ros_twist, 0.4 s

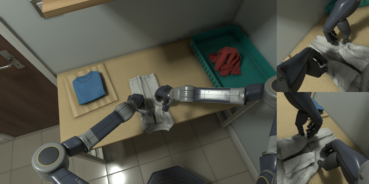R 557 -46 835, -4 8 -100, 89 46 0, 19, tips 16 29 124, 21 62 125, 4 64 126, -13 64 122, -28 65 109. L 555 70 835, -3 -8 -100, -89 45 0, 9, tips 15 -35 124, 21 -58 125, 4 -59 125, -13 -56 121, -27 -58 110. Base. Camera 201 97 1687, 47 -4 -88, -25 -96 -9

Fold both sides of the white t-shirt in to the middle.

right_twist: {linear: {x: 0.050, y: -0.010, z: 0.093}, angular: {x: 0.00, y: 0.00, z: 0.00}}
right_gripper: {position: 0.026}
right_thumb: {thumb_x: -0.003, thumb_y: -0.006, thumb_z: 0.000}
right_index: {index_x: 0.000, index_y: 0.013, index_z: 0.000}
right_middle: {middle_x: 0.000, middle_y: 0.010, middle_z: -0.003}
right_ring: {ring_x: 0.000, ring_y: 0.012, ring_z: 0.000}
right_little: {little_x: 0.000, little_y: 0.013, little_z: 0.000}
left_twist: {linear: {x: -0.015, y: -0.001, z: 0.076}, angular: {x: 0.02, y: -0.04, z: 0.08}}
left_gripper: {position: 0.023}
left_thumb: {thumb_x: 0.002, thumb_y: 0.009, thumb_z: 0.000}
left_index: {index_x: 0.000, index_y: -0.009, index_z: 0.000}
left_middle: {middle_x: 0.000, middle_y: -0.011, middle_z: -0.001}
left_ring: {ring_x: 0.000, ring_y: -0.021, ring_z: 0.000}
left_little: {little_x: 0.000, little_y: -0.016, little_z: 0.000}
cmd_vel: {linear: {x: 0.000, y: 0.000}, angular: {z: 0.000}}
